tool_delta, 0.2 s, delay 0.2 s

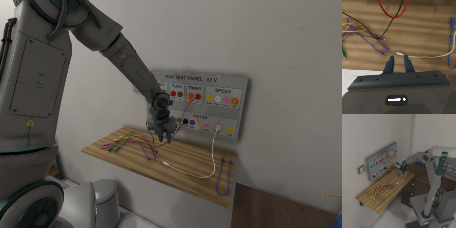R -19 344 625, 12 93 35, 95 0 -32, 26. Base. Camera 487, 1 34 94, 100 -2 0

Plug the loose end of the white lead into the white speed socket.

R464500536529498434500 B500500500
